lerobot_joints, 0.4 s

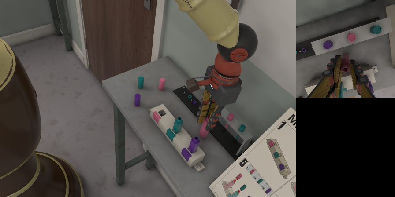R joints 42 38 24 70 0 47 -24, 550 -465 84, 0 0 -100, -32 -95 0, 18. Torso joints 261. Base. Camera 92 -730 729, 43 50 -76, 81 -59 7
{"j1.pos": 42.0, "j2.pos": 38.4, "j3.pos": 24.3, "j4.pos": 69.6, "j5.pos": 0.2, "j6.pos": 47.3, "j7.pos": -23.6, "grip.pos": 14, "t1.pos": 260.7, "forward.pos": 0.0, "left.pos": 0.0, "turn_left.pos": 0.0}

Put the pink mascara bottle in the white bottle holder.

{"j1.pos": 41.2, "j2.pos": 29.9, "j3.pos": 24.0, "j4.pos": 75.2, "j5.pos": 0.3, "j6.pos": 50.5, "j7.pos": -28.2, "grip.pos": 10, "t1.pos": 260.8, "forward.pos": 0.2, "left.pos": -0.2, "turn_left.pos": 0.0}
